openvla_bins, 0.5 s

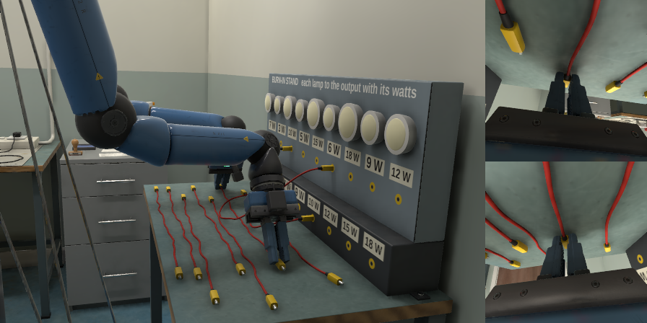R 67 177 829, 12 91 -39, 97 -2 25, 11. L -67 66 1342, -17 67 72, -97 2 -25, 11. Base. Camera 361, 3 -98 -20

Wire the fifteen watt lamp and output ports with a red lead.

128 113 127 128 128 128 0 129 114 123 128 128 128 0 128 128 128
